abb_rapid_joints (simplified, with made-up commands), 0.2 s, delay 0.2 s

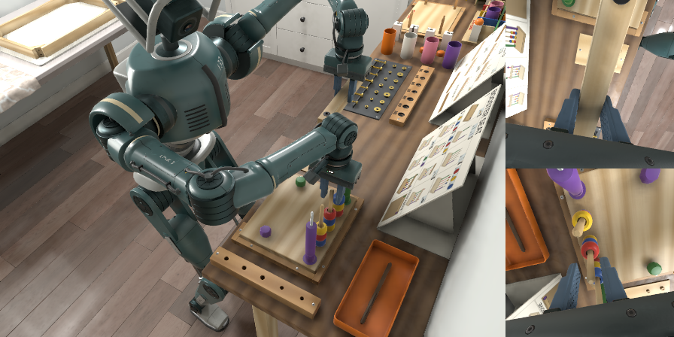R joints 95 14 -93 84 -85 89 -20, 476 -11 172, -1 0 -100, -100 1 1, 28. L joints 139 55 -125 116 -63 86 141, 385 250 271, 0 0 -100, -100 0 0, 27. Torso joints 402. Base. Camera 707 -630 943, -42 56 -72, 84 54 -7
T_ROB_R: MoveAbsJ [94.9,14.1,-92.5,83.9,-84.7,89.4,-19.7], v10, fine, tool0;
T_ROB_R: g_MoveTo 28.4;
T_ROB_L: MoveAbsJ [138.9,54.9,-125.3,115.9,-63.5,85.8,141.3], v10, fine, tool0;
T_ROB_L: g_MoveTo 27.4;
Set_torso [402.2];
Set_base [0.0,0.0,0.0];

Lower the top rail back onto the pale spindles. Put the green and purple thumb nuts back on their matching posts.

T_ROB_R: MoveAbsJ [100.9,16.0,-90.1,86.3,-79.4,93.7,-18.8], v200, fine, tool0;
T_ROB_R: g_MoveTo 36.4;
T_ROB_L: MoveAbsJ [136.2,47.9,-123.2,113.2,-61.5,83.0,144.4], v200, fine, tool0;
T_ROB_L: g_MoveTo 15.4;
Set_base [-0.1,0.0,0.0];
